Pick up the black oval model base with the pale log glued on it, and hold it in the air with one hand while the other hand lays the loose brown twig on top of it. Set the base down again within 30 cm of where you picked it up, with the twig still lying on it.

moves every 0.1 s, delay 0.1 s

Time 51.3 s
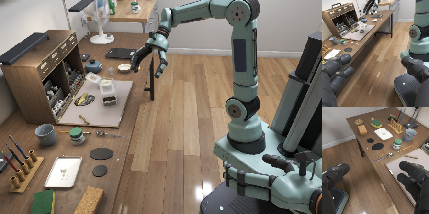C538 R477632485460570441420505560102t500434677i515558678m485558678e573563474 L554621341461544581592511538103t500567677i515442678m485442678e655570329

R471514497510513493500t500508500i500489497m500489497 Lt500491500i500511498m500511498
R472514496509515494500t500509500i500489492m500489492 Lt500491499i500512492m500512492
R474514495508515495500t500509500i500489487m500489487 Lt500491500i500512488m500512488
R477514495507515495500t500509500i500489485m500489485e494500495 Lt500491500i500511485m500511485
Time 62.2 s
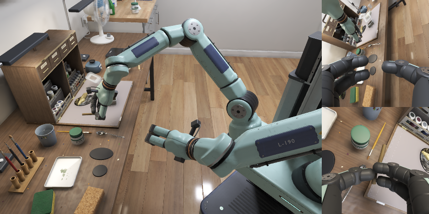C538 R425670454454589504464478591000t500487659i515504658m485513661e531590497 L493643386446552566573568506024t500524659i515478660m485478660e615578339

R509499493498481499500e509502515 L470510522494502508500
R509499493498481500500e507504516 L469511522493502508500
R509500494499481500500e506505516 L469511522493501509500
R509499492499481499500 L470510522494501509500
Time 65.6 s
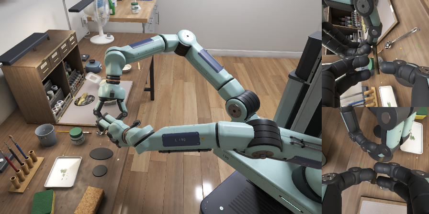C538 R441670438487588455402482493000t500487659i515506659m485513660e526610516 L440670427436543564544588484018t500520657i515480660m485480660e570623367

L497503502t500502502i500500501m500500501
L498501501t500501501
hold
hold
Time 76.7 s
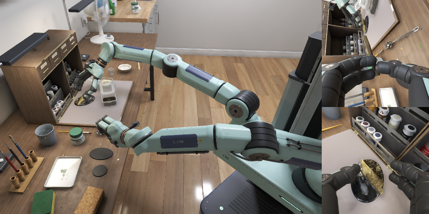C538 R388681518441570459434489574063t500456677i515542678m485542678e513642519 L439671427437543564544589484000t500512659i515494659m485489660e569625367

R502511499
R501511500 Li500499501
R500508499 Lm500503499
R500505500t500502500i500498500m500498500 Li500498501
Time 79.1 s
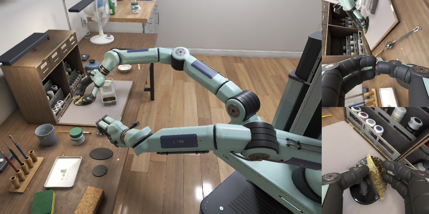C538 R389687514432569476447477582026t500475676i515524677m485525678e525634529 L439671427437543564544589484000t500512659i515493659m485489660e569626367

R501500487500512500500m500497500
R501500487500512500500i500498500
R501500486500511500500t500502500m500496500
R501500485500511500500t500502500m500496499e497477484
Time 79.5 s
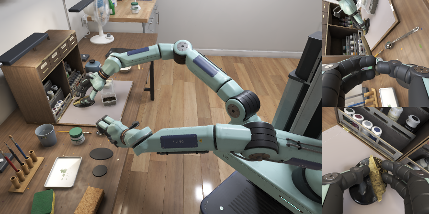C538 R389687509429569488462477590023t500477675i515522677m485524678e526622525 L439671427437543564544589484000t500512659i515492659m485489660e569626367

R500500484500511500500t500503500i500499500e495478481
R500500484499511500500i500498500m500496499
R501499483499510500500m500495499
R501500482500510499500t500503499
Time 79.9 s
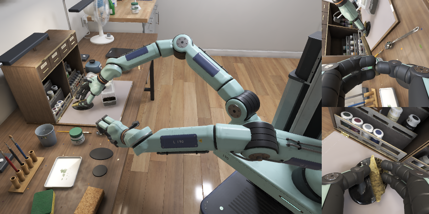C538 R389687502427569500478477595021t500478676i515520677m485523678e524613516 L439671427437543564544589484000t500512659i515492659m485489660e569626367

R501500480500511499500t500502499m500496499
R501500478500511500500
R501500477500511500500t500502500
R501500477500511500500t500503500i500499500m500496499
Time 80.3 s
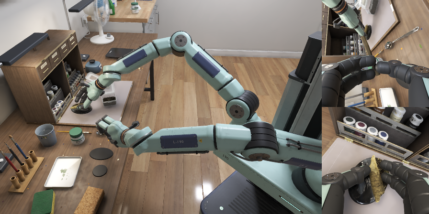C538 R390687495428569509491477597020t500478675i515519677m485523678e520607505 L439671427437543564544589484000t500512659i515492659m485489660e569626367

R500500481500509500500t500502500i500500501
R500499487500506500500i500499500m500497499
R501500494500502500500t500500499i500500499m500499500
R501500498500498501500t500499500i500501500m500501500
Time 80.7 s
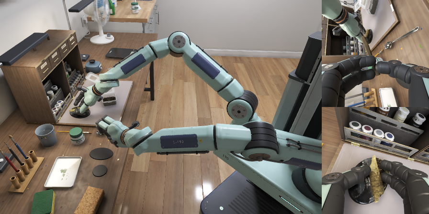C538 R390687488430569517501477597020t500479676i515519677m485523678e518605500 L439671427437543564544589484000t500512659i515492659m485489660e569626367

R501499501500495502500i500502500
R502499502500492502500t500499500i500502500m500502500
R503499502500489503500t500498500i500502500
R503499502500486504500t500496500i500505500m500504500
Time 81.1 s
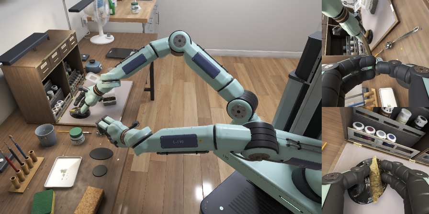C538 R390686488426567510492477597023t500477676i515521677m485525678e520605503 L439671427437543564544589484000t500512659i515492659m485489660e569626367

R503499502501485504500t500494500i500507500m500505500
R503498502501485505500i500506501m500503501
R503499502500486505500t500496500i500504501m500501500e510505519
R503499502500487504500t500498501
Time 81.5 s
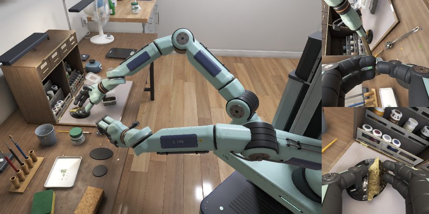C538 R391686488422562496475474593033t500472676i515527677m485529678e525605510 L439671427437543564544589484000t500512659i515492659m485489660e569625367

R502499502500489503500
R502499501500490503500i500501500
R502499502500491503500
R502500502500491503500
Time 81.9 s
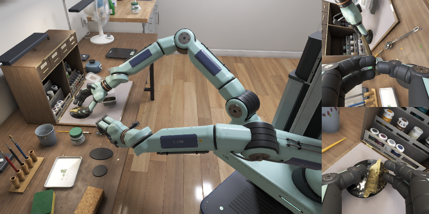C538 R392685489421559484462473588035t500470677i515528678m485528678e528611519 L439671427437543564544589484000t500512659i515492659m485489660e569625367

R502499501500490503500
R502499502500490503500
R502499502500490503500
R501499501501490503500
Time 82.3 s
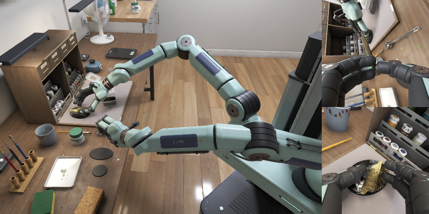C538 R393685489421556473451471582036t500470677i515528678m485528678e531626531 L439671427437543564544589484000t500512659i515492659m485489660e569625367

R501500501501491503500
R501500501500494503500
hold
R500499499500499500500
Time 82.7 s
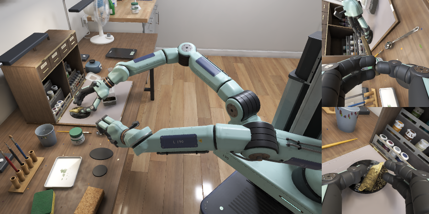C538 R394685490423553465444468576036t500470677i515528678m485528678e533635536 L439671427437543564544589484000t500512659i515492659m485489660e569625367

R500499499
hold
Rt500502500i500499500m500499500
R502500499500504500500t500503499
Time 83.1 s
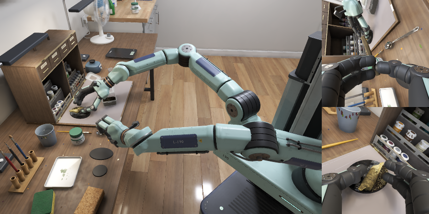C538 R394685490423553465443469576035t500470677i515528678m485528678e532635536 L439671427437543564544589484000t500512659i515492659m485489660e569625367

R505501499500507500500t500502500
R506500498500507500500i500499500
R506501500500507500500
R505501500500506500500
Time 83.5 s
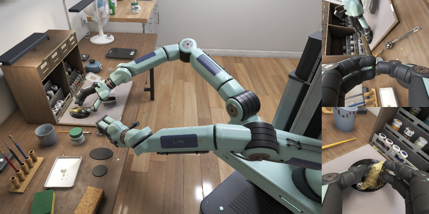C538 R395685489420553471450469581032t500472677i515527678m485527678e533621530 L439671427437543564544589484000t500512659i515492659m485489660e569625367

R504500500500504500500e499473482
R502501501e498486489
R501503501500501500500e498495495
R500503500
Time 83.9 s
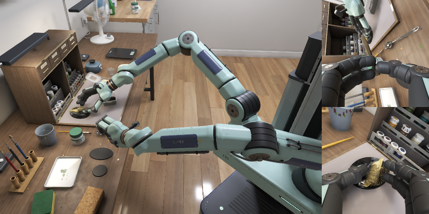C538 R396686490419553475454469583032t500472677i515527678m485527678e532614525 L439671427437543564544589484000t500512659i515492659m485489660e569625367

R500505500
R500504500
R500503499
R500505500t500499500
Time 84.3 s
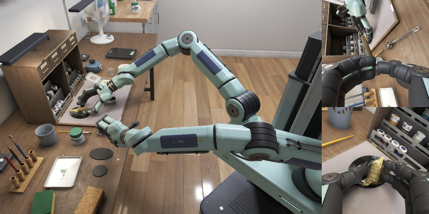C538 R396687490418552475455469583031t500474676i515527678m485527678e532613524 L439671427437543564544589484000t500512659i515492659m485489660e569625367

R500500500t500498500
hold
R500499501t500497500
hold
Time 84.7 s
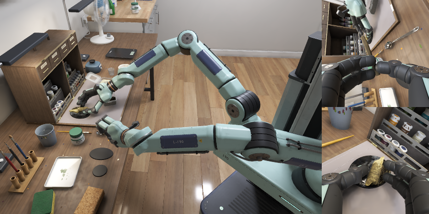C538 R396687490419553476455469584032t500473676i515527678m485527678e532613524 L439671427437543564544589484000t500512659i515492659m485489660e569626367

Rt500498500
Rt500498501
Rt500500501i500498500m500498500
R500501500t500504500i500496500m500496500
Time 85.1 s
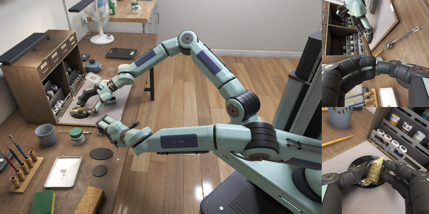C538 R396687490418553476455469584033t500471676i515527678m485527678e532613524 L439671427437543564544589484000t500512659i515492659m485489660e569626367

R500503500t500505500i500496500
R500504500t500505500i500496500m500496500
R500504500t500502500m500498500
R500504501t500508497i500493498m500493498
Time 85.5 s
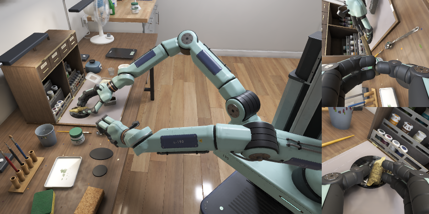C538 R396688490418552475455469583023t500478676i515522678m485524678e531613524 L439671427437543564544589484000t500512659i515492659m485489660e569625367

Rt500514494i500489496m500487496
Rt500515494i500488496m500485495
Rt500513495i500490497m500484495
Rm500483495
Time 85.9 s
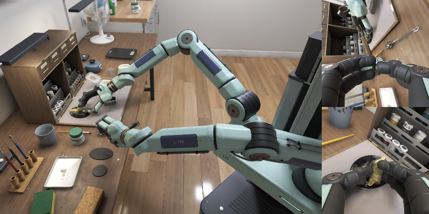C538 R396688490418552476455468583010t500484673i515510674m485523678e531612523 L439671427437543564544589484000t500512659i515492659m485489660e569626367

Ri500496499m500482494
Rt500511496m500481494
Rt500512496
R501501500
R501496500i500499500m500480494
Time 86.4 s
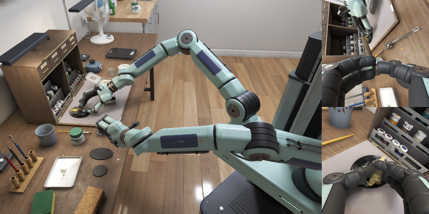C538 R396688490418552476455468583007t500485674i515506673m485524678e531612523 L439671427437543564544589484000t500512659i515492659m485489660e569626367

R503488499
R505475499i500499500m500479493 L501499500499500500500
R507468497499498500500t500506498i500503502m500483495 L502499499
R510472495499495499500t500501500i500507503m500487496 L503499500499500499500
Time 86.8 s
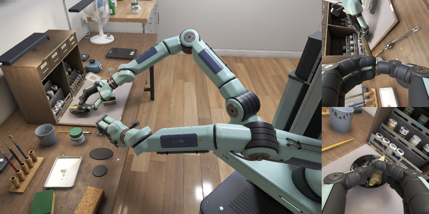C538 R398679489419553475454469583007t500485674i515506673m485523679e536613528 L439671427437543564544588483000t500512659i515492659m485489660e569625367

R512480493500492499500t500503499i500505502m500486495 L502500500498500499500
R514484491500489500500t500507497i500501500m500485495 L502499500498501499500
R515487490499487500500t500511496i500497499m500485495 L502498499
R515491489499486500500t500513495i500496498m500484494 L503499500498500499500
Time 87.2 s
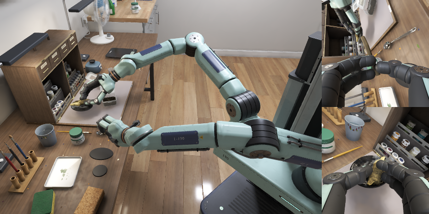C538 R404672486424553463442470576010t500483675i515510675m485522679e541623537 L440671427438546564545587481000t500512659i515492659m485489660e570624368

R516494487499485500500t500514494i500495498m500482493 L503499499497500499500
R518496486499484500500t500514494m500480493 L504498499497501499500
R518497486499483500500 L505498499497501498500
R517497484499482500500t500514494i500498499m500479492e496530506 L506498500496501498500
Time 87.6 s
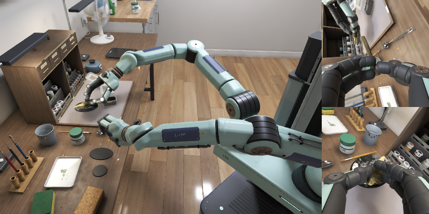C538 R412670480434553447427470561006t500485675i515505673m485523679e543635543 L442670427439549562546586477000t500512659i515492659m485489660e571621370

R517497483499482499500m500478492e492526502 L506498500495501498500
R517499483500482499500 L505498499495501498500
R516498482500482500500 L506497499496501498500
R515498481499482500500t500510497i500501502m500480493 L506497499496501498500
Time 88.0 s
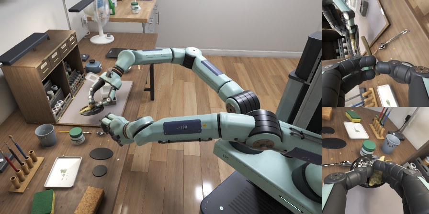C538 R420669472450553431413471540005t500486675i515504672m485523679e539644543 L444669427441555560548583471000t500512659i515492659m485489660e572618372

R514499480499482499500t500508497i500503502m500481493 L505499499496501498500
R514500480500482499500t500503499i500506503m500485495 L505499500496500498500
R514500479500482499500t500505498i500504501m500483494 L505499500496500498500
R513499478499482499500t500504498i500504501m500485495 L505498500497501498500
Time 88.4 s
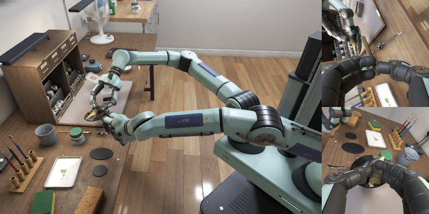C538 R426668463471553420405472516009t500484676i515509675m485522679e532646538 L446669427443560557550580466000t500512659i515492659m485489660e573616375

R512500478499483499500t500507498i500501500 L503498499497501498500
R511501477500483500500t500506498i500501501m500487496 L503499500
R511500477500483500500e476503480 L504498501498501499500
R511500476500482499500 L503499499498501499500
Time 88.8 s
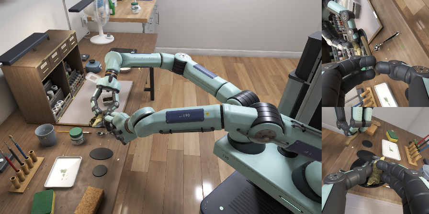C538 R433668452495552415404473489011t500483676i515511676m485522679e523647531 L448669426446563555551577462000t500512659i515492659m485489660e573615376

R511501476500483499500 L502499499498500499500
R510500478500484500500t500508497i500499499 L502499500498500499500
R509500480499486500500t500506498i500500499 L502498500
R507500484500489499500 L502499500499500499500
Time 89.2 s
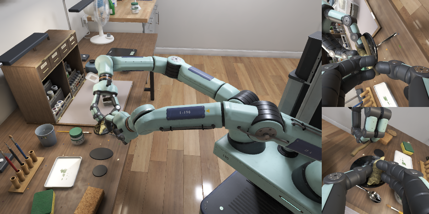C538 R437669444513551415409473470010t500483676i515510675m485522679e514647521 L449668426446565554552576460000t500512659i515492659m485489660e574615377

R506501488500491499500
R504500492500494500500i500501501 L501499500499500500500
R502500495500497500500
hold
